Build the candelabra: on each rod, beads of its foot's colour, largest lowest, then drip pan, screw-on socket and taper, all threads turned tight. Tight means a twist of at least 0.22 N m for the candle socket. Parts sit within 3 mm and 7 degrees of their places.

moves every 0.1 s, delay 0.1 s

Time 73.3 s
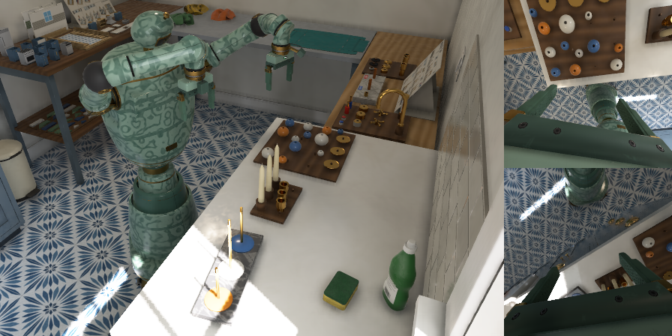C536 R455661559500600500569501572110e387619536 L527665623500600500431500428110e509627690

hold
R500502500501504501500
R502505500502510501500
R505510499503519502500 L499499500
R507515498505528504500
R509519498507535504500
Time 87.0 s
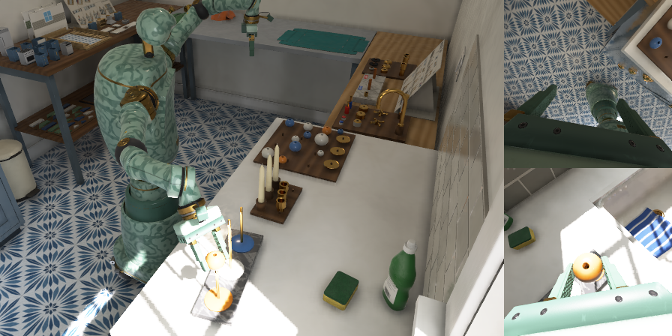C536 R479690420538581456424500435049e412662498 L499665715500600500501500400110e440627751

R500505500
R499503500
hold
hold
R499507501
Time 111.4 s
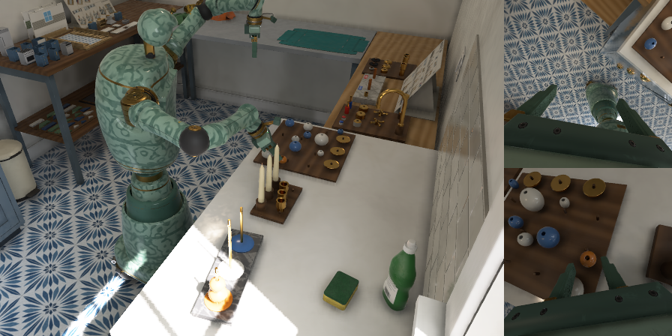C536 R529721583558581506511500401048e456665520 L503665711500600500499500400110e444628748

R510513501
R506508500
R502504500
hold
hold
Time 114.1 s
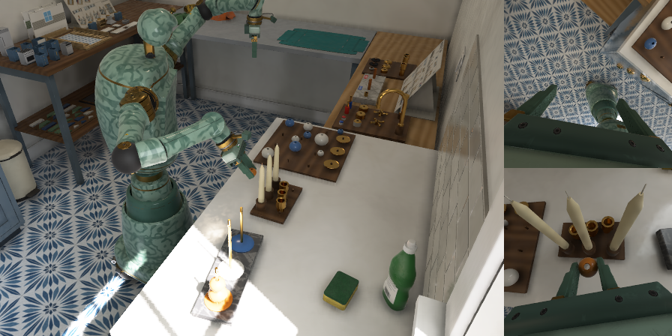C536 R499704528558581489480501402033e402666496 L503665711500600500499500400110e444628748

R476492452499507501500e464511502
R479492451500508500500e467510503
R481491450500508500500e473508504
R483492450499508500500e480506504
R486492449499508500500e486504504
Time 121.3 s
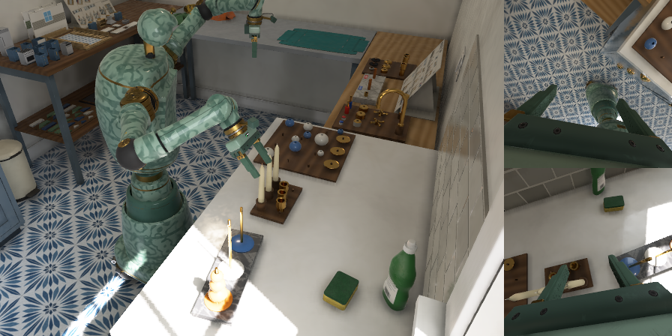C536 R512675505557578473457500410074e419660498 L503665711500600500499500400110e444628748

R528494544500495499500
R528496544500495499500
R529500543500495499500
R530505541500495499500
R530512540500495499500
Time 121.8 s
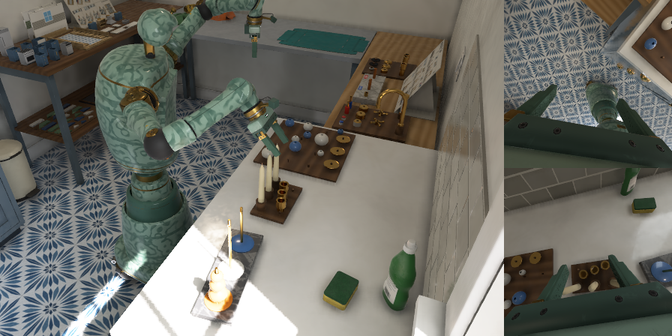C536 R528674529560577478465500406074e438657507 L503665711500600500499500400110e444628748

R529517539500496499500
R528523536500496499500
R528527533499495499500
R528529531499495498500e523510519
R528531530500496498500
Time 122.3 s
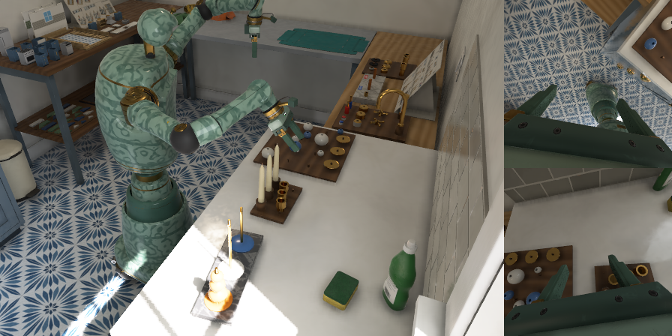C536 R544686549562576482473499404074e454661518 L503665711500600500499500400110e444628748

R527531530500496499500
R527531530500495499500
R527532530500495498500
R527531529500496498500
R525529527500496499500
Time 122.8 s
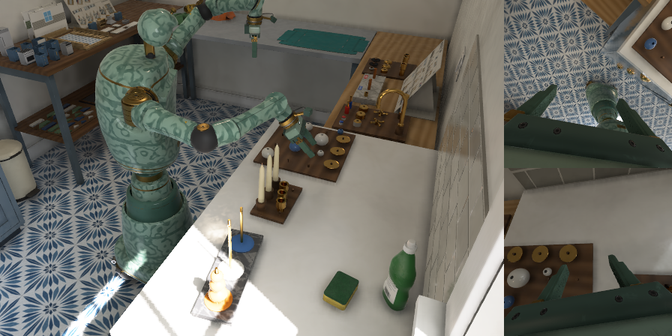C536 R559703566565575487481500402074e466669532 L503665711500600500499500400110e444628748

R521526524500496499500e515511527
R516519518500497499500e510504521
R511512511500498499500e506502514
R505505505
hold
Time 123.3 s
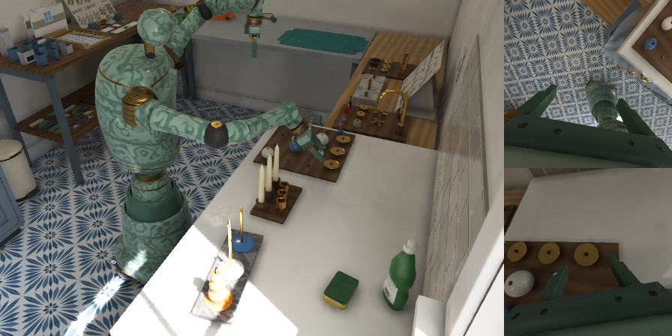C536 R569714577566575491486500401074e471673543 L503665711500600500499500400110e444628748

hold
hold
hold
R505505499
R510512499
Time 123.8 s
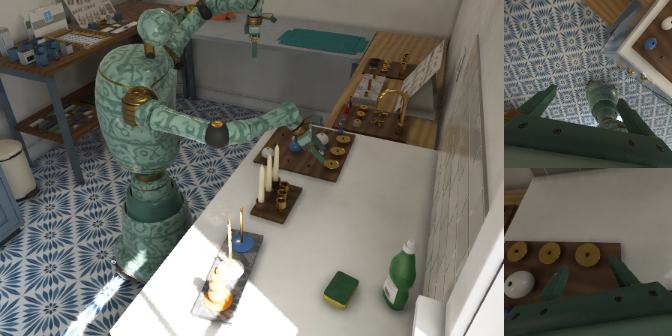C536 R569714577566574491486500401074e471673544 L503665711500600500499500400110e444628748

R513515499
R514515499
R513515498
R512514498
R508510499
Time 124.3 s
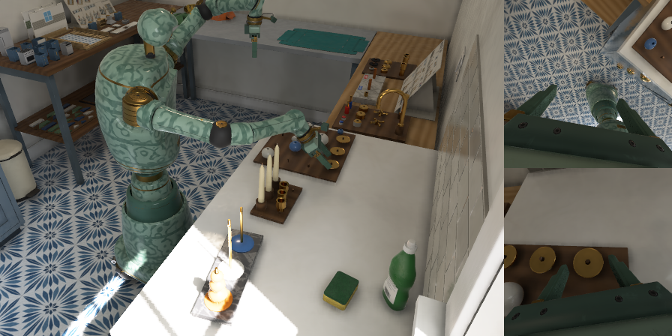C536 R577723576566575491486500401074e474678553 L503665711500600500499500400110e444628748

R505505499
hold
hold
hold
R500500500500500500482
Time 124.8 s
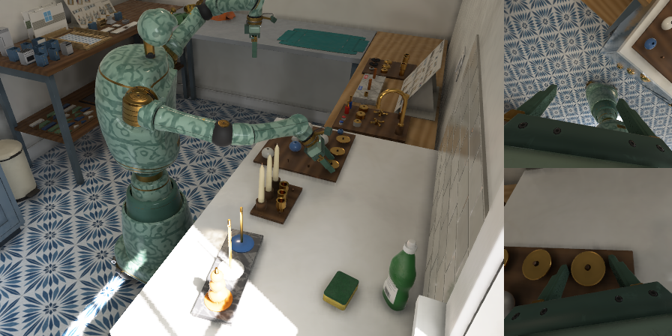C536 R579725576566575491486500401074e474679555 L503665711500600500499500400110e444628748

hold
hold
hold
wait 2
R499488500
R499476499
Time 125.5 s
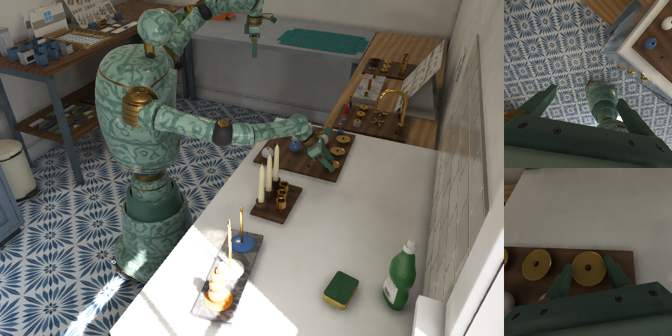C536 R579725576566575491486500401058e475678555 L503665711500600500499500400110e444628748

R495464496
R489457492500501500500
R482456484500502500500
R475458478500503500500
R472460476500503500500
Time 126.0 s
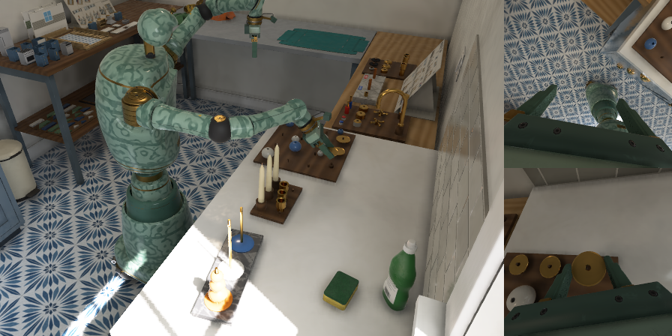C536 R573705571566574489484500401058e471667541 L503665711500600500499500400110e444628748

R471461475500503500500
R470463473500503500500
R470466470500503500500
R469470467500503501500
R468475464500503501500
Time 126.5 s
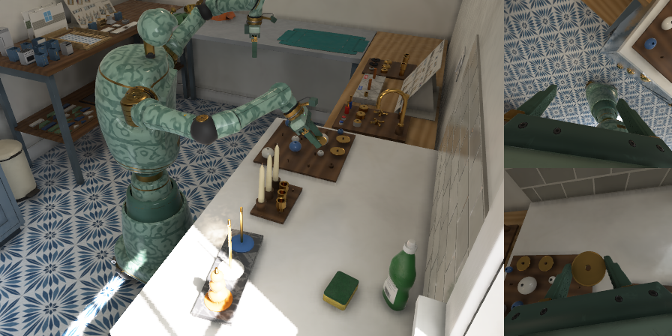C536 R557685556566574486479500402058e459657524 L503665711500600500499500400110e444628748

R467480461500504500500
R467484459500504500500
R467488458500504501500
R467491457500504501500
R468493457500503500500
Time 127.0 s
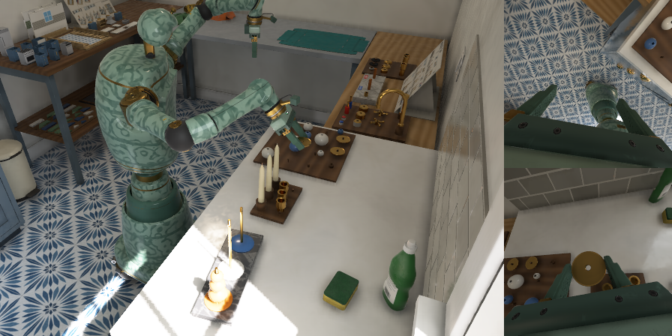C536 R540676534564574481472500404058e441656508 L503665711500600500499500400110e444628748

R468493457500503500500
R467493456500503500500
R467493456500504500500
R468493458500504501500
R468493458500503501500
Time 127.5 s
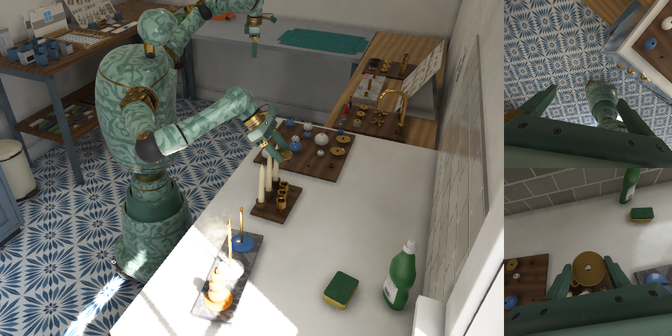C536 R522673510563574478467500406058e421659499 L503665711500600500499500400110e444628748

R468493457500503500500
R468493457500503500500
R468492457499503500500
R468492458500504500500
R468493458500504500500
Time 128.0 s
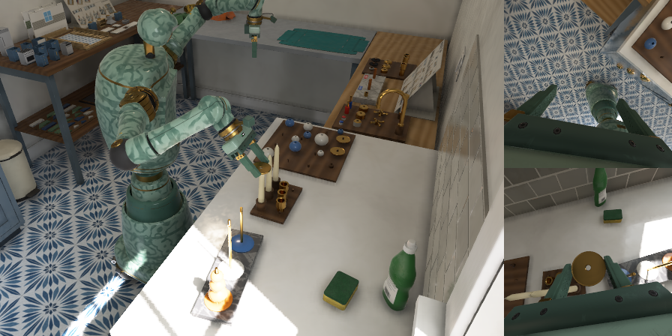C536 R505669487562574474462500408058e405662496 L503665711500600500499500400110e444628748

R468494457500503500500
R468494456500503501500
R468495457499504501500e486506499
R469500457499505500500e486508500
R471506456500505500500e487507500
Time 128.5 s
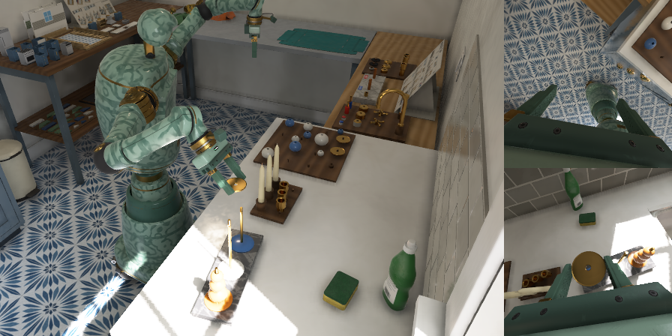C536 R487666463560574470456500410058e395666496 L503665711500600500499500400110e444628748

R473513456500504500500
R475519458500503500500
R479526460499503500500
R482531462499503500500
R485532466499503500500
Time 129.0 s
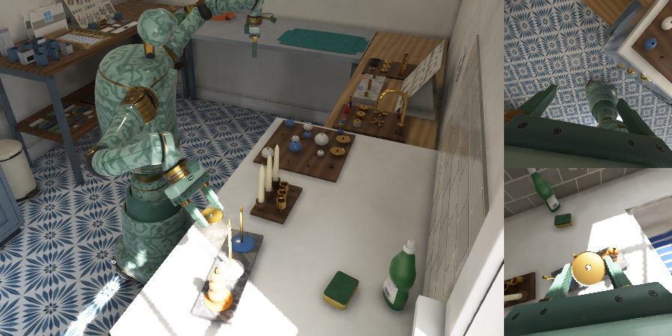C536 R474677439558574467450500413058e389668496 L503665711500600500499500400110e444628748

R487531470500503500500
R491524478500502500500
R494516485
R497507493499501500500
hold
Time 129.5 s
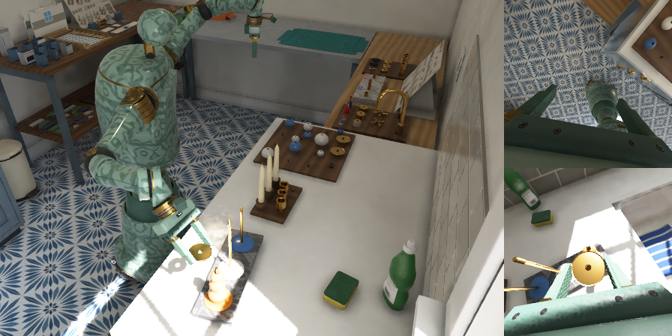C536 R469690426557574465447500415058e389669497 L503665711500600500499500400110e444628748

R500500501
hold
R501499500
R507500495
R515501491
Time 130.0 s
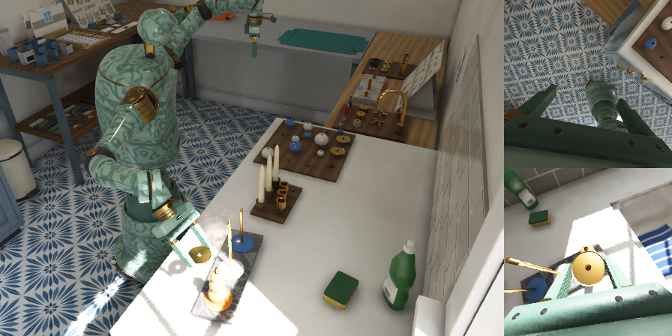C536 R470690426557574464447500415058e391668496 L503665711500600500499500400110e444628748

R520502488
R521501487
R515501490
R508502494
R503503497
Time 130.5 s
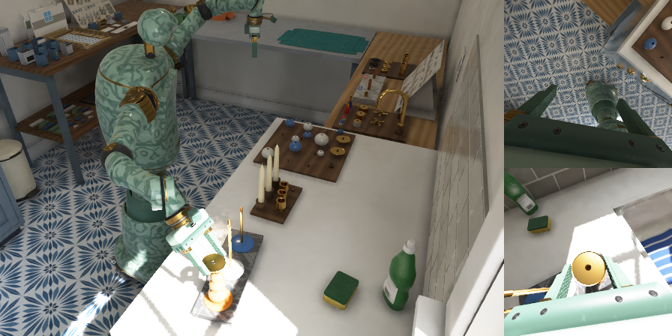C536 R479692420557574464447500415058e404664496 L503665711500600500499500400110e444628748

R501505499
R500506500
R499505500
R499502500
hold
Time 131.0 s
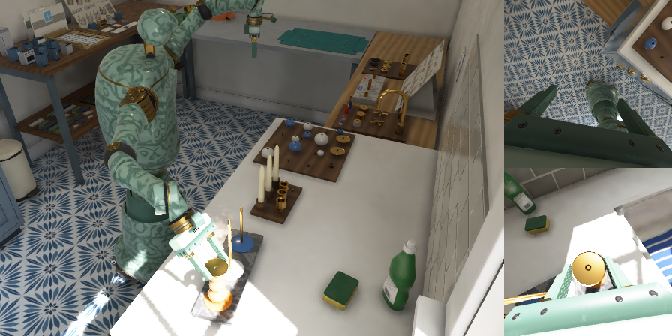C536 R480695420557574464447500415058e404665496 L503665711500600500499500400110e444628748

hold
R499505501
R499509501501500500515
R499507500
R499502500500500500500
